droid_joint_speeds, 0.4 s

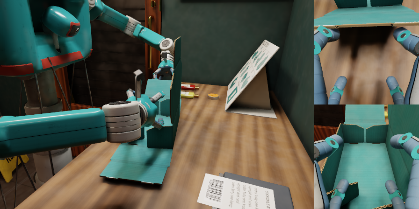R joints 23 34 -30 88 114 -61 52, 424 -98 115, 0 97 -24, 72 -16 -67, 85, tips 0 -48 123, 48 0 123, 0 50 123, -48 0 123. L joints 33 67 -53 99 112 -49 60, 415 252 76, 7 -71 -70, -73 -52 45, 92, tips 0 52 123, 52 0 124, 0 -53 124, -53 0 124. Torso joints 481. Base. Camera 563 -654 340, -19 92 -35, 98 20 1

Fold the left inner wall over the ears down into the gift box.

[0.00, 0.00, 0.00, 0.00, 0.00, 0.00, 0.00, 0.15, 0.000, 0.000, 0.000, 0.000, 0.000, 0.000, 0.000, -0.006, 0.005, 0.003, 0.000, -0.002, 0.04, -0.03, -0.04, 0.06, -0.08, 0.04, 0.12, 0.27, 0.000, 0.000, 0.000, 0.000, 0.000, 0.000, 0.000, 0.000, 0.000, 0.000, 0.000, 0.000, 0.000, 0.000, 0.000, 0.000]
